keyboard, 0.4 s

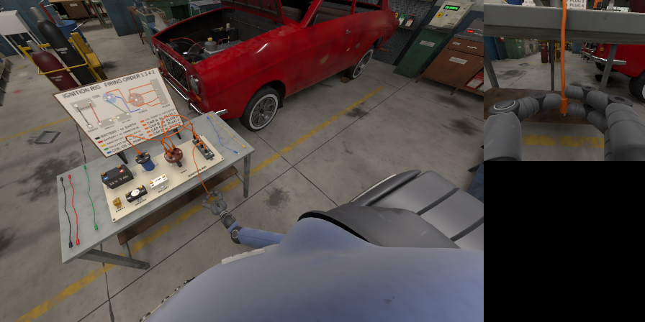R -230 1037 508, -60 17 78, 79 1 61, 5, tips 0 -16 158, 15 9 160, -15 15 159. Base. Camera 1722, 0 79 61, 100 0 0

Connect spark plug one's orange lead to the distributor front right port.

> d4 r87 s5 k3 q1 j6 x5
